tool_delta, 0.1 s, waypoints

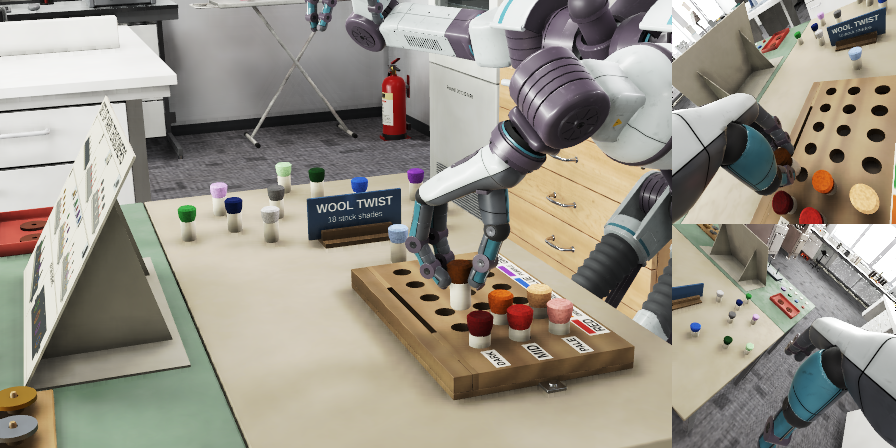R 20 210 2045, 0 100 0, -83 0 -55, 119, tips 21 -14 152, 30 130 154, 6 130 155. L 135 416 1116, -1 100 1, 88 1 -47, 16, tips 21 -39 153, 33 -75 155, 9 -76 155. Base. Camera 1366, -1 30 95, 100 4 0

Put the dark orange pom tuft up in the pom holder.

R500500500t500500500i500500500m500500500 L499502508499499499486t500491497i499504499m500505498 B500500500
